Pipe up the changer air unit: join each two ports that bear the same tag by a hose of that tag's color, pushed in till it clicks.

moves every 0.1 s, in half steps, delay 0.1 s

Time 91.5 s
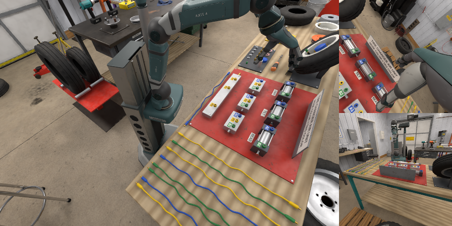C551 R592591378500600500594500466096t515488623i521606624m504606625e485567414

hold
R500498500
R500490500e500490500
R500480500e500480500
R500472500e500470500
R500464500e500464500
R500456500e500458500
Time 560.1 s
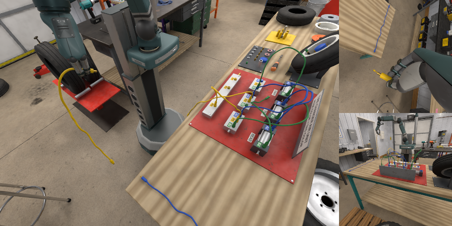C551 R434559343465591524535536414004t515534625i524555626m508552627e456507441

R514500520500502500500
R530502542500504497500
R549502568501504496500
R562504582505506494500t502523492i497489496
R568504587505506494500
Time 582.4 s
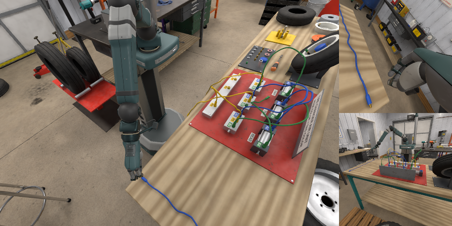C551 R459645298499598482497482402003t515538624i524556625m506556625e460538401

hold
hold
R517510486500496500500
R537522469500494500500
R559536453500490500500
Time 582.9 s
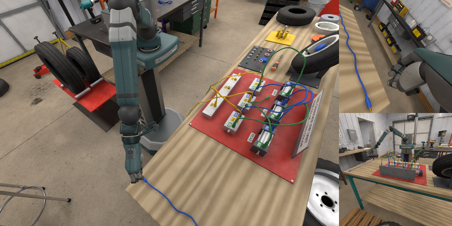C551 R462646295500598481498481402004t515538624i524556625m506556625e460540399

R572544443500488500500
R579546438500488500500
R580548437500488500500
R580550437500488500500
R578552440500490500500
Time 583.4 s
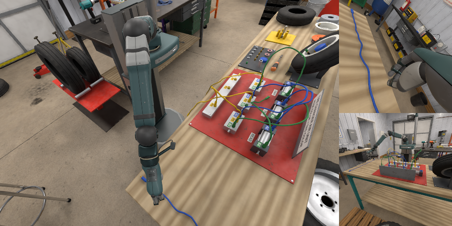C551 R480658280501598482508482402004t515537624i524556625m506556625e467558390

R557556454500494500500
R536558473498496499500
R518552489
R505542497
R501528498
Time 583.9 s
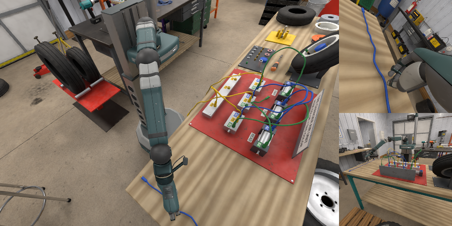C551 R491672272502599483512483402004t515537624i524556625m506556625e473583386

R499518502500500500500
R488506511
R475506523500502500500t501500500
R459504533500506500500
R448504542500508500500t500496501
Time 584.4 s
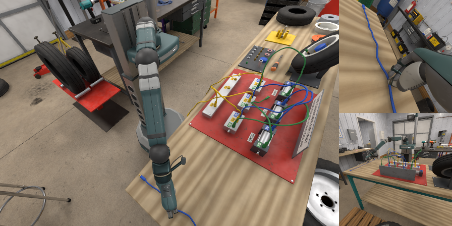C551 R488675274502598482511482402001t516541623i524556625m506556625e472583386

R443504546502508501500
R443504546502508501500t498494502
R441504547503508500500
R441504547503508500500t498493502
R445504545502508501500t498493502
